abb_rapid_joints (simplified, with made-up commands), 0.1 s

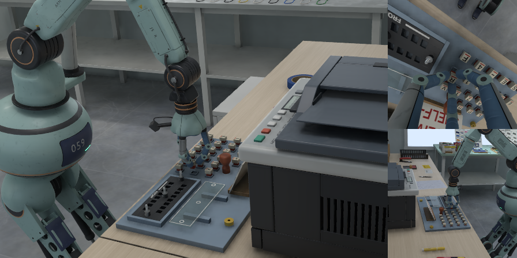R joints -1 35 113 2 24 -91, 433 10 61, 0 1 -100, -1 100 1, 16, tips 0 -14 146, 15 8 146, -15 8 147. Torso joints 272. Base. Camera 1126 -1231 811, -44 80 -42, 89 44 -9
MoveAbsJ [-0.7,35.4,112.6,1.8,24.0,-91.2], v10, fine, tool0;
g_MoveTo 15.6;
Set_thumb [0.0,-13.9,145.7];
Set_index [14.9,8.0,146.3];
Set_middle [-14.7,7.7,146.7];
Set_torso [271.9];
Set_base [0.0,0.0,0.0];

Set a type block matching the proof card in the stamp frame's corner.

MoveAbsJ [2.1,33.1,112.1,2.5,26.8,-94.7], v200, fine, tool0;
g_MoveTo 1.0;
Set_thumb [0.0,-9.0,143.4];
Set_index [6.0,3.6,142.0];
Set_middle [-5.9,3.8,142.8];
Set_base [-0.1,0.2,0.0];
